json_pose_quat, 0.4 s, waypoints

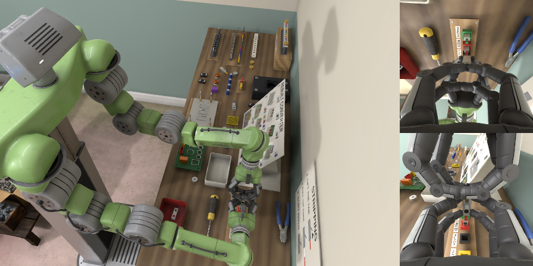R 608 15 944, 2 94 -35, 100 1 7, 10, tips 19 -11 146, 18 15 146, -18 13 146, -18 -14 146. L 609 16 970, -1 -34 -94, 100 -2 0, 1, tips 18 9 130, 18 -8 131, -18 -15 127, -18 -3 127. Base. Camera 532 -526 1990, -10 62 -78, 99 17 0
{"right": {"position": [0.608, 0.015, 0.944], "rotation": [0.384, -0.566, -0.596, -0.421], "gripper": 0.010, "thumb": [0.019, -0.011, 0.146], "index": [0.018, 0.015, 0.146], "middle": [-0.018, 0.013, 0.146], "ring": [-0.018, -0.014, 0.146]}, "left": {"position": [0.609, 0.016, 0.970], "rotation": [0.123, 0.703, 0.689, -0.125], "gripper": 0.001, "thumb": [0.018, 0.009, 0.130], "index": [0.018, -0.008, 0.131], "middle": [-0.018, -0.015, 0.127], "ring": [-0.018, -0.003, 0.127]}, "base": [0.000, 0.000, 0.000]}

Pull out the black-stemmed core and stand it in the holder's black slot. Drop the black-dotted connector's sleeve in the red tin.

{"right": {"position": [0.608, 0.014, 0.931], "gripper": 0.000, "thumb": [0.018, 0.012, 0.132], "index": [0.018, -0.020, 0.126], "middle": [-0.018, -0.022, 0.125], "ring": [-0.018, 0.019, 0.127]}, "left": {"position": [0.609, 0.015, 0.962], "rotation": [0.122, 0.703, 0.689, -0.125], "gripper": 0.000, "thumb": [0.018, -0.005, 0.120], "index": [0.018, 0.015, 0.114], "middle": [-0.018, 0.000, 0.119], "ring": [-0.018, -0.017, 0.116]}}
